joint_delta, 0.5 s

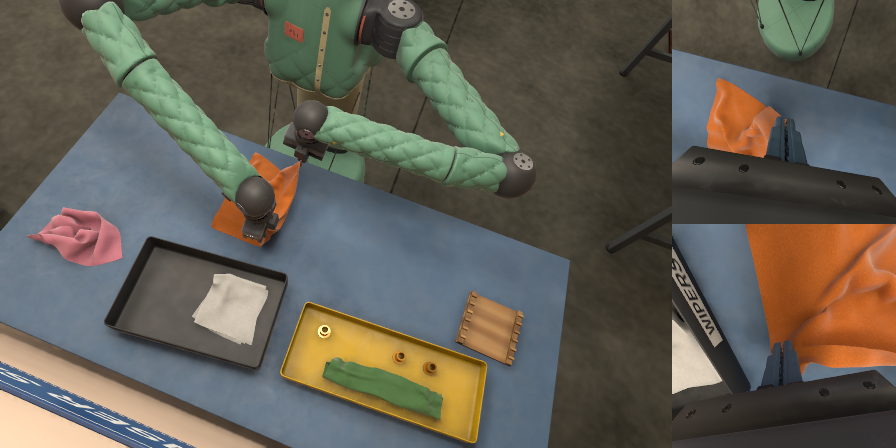R joints 116 10 -122 96 -61 64 156, 732 112 65, -7 -1 -100, -100 -7 7, 2. L joints 89 52 -82 136 103 -88 85, 499 130 112, -14 -14 -98, -1 99 -14, 2. Torso joints 547. Base. Camera 1150 373 1089, -45 -8 -89, -35 93 9

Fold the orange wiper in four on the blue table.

R498496532467549553459498 L523504515497531472501498 B500500500
